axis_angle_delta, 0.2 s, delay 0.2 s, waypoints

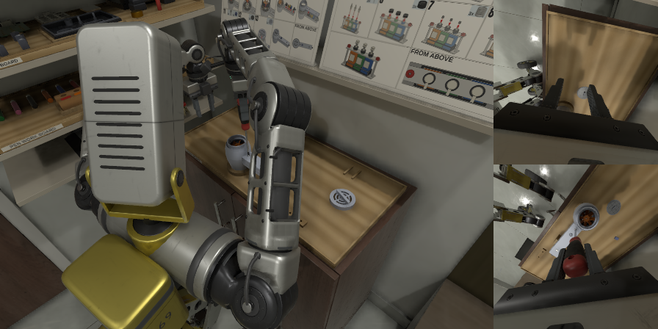R 434 79 262, 0 0 -100, 76 65 0, 33. L 513 314 160, 0 0 -100, 96 -30 0, 45. Base. Camera -110 -346 683, 58 47 -67, 56 -82 -9

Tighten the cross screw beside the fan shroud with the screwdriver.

right position: 0.0 0.0 0.2; rotation: -0.02 0.01 -1.00 22.9; gripper: 1.8
left position: 0.0 0.0 0.0
base: 0.0 0.0 0.0
